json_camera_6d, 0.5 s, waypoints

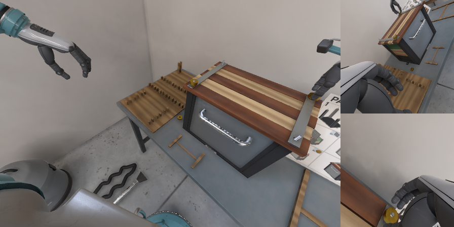R 469 -68 401, 0 66 75, 76 -49 43, 39, tips 14 20 124, 24 75 125, 6 75 126. L -305 -128 406, 0 65 76, -94 25 -22, 38, tips 15 -20 124, 24 -73 125, 6 -73 125. Base. Head 20 49. Camera 563, 0 -66 -75
{"right": {"position": [0.469, -0.068, 0.401], "rotation": [-0.654, -0.569, 0.499, 0.757, -0.492, 0.431], "gripper": 0.039, "thumb": [0.014, 0.020, 0.124], "index": [0.024, 0.075, 0.125], "middle": [0.006, 0.075, 0.126]}, "left": {"position": [-0.305, -0.128, 0.406], "rotation": [0.333, 0.712, -0.618, -0.943, 0.253, -0.216], "gripper": 0.038, "thumb": [0.015, -0.020, 0.124], "index": [0.024, -0.073, 0.125], "middle": [0.006, -0.073, 0.125]}, "base": [0.000, 0.000, 0.000], "head": [0.353, 0.850]}

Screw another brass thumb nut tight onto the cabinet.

{"right": {"position": [0.495, -0.080, 0.363], "rotation": [-0.780, -0.469, 0.414, 0.625, -0.586, 0.515], "gripper": 0.038, "thumb": [0.015, 0.020, 0.125], "index": [0.024, 0.074, 0.126], "middle": [0.006, 0.074, 0.126]}, "left": {"position": [-0.305, -0.128, 0.407], "rotation": [0.334, 0.711, -0.619, -0.943, 0.253, -0.217], "gripper": 0.038, "thumb": [0.015, -0.020, 0.124], "index": [0.024, -0.073, 0.125], "middle": [0.006, -0.074, 0.125]}, "base": [0.000, 0.000, 0.000], "head": [0.351, 0.851]}
